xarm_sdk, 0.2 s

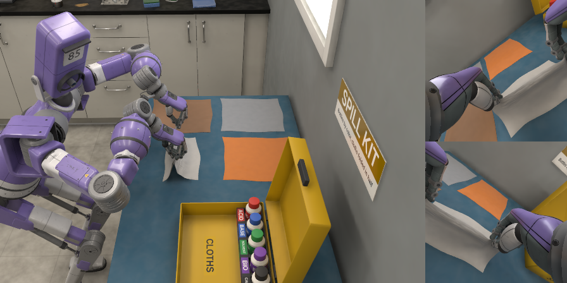R 505 -94 897, 0 0 -100, 100 -1 0, 0, tips 15 44 123, 24 55 125, 6 55 124, -10 43 56. L 507 88 897, 0 1 -100, -100 1 0, 0, tips 14 -47 121, 23 -53 126, 3 -47 123, -12 -47 122. Base. Camera 623 -1212 1838, 1 78 -62, 100 -2 0
right.set_servo_cartesian([505.4, -94.0, 896.8, -179.8, 0.0, 89.5])
right.set_gripper_position(0)
right.move_thumb(14.7, 43.5, 122.6)
right.move_index(24.1, 55.0, 125.0)
right.move_middle(6.2, 55.5, 124.4)
right.move_ring(-9.9, 43.0, 56.0)
left.set_servo_cartesian([507.4, 88.3, 897.1, 179.9, 0.3, -90.6])
left.set_gripper_position(0)
left.move_thumb(14.3, -47.4, 121.1)
left.move_index(22.9, -52.6, 126.4)
left.move_middle(3.3, -46.6, 123.1)
left.move_ring(-12.4, -47.2, 122.0)
base.move(0.0, 0.0, 0.0)

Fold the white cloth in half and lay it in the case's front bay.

right.set_servo_cartesian([506.4, -94.0, 918.8, -179.8, 0.0, 89.5])
right.set_gripper_position(3)
right.move_thumb(16.9, 59.9, 115.6)
right.move_index(21.7, 45.6, 121.1)
right.move_middle(5.6, 47.3, 120.3)
right.move_ring(-9.9, 43.1, 55.9)
left.set_servo_cartesian([507.4, 89.3, 919.1, 179.9, 0.3, -90.1])
left.move_thumb(19.5, -71.8, 107.3)
left.move_index(18.0, -27.4, 113.9)
left.move_middle(4.5, -41.0, 120.0)
left.move_ring(-12.4, -47.8, 122.0)
base.move(0.0, -0.1, 0.0)
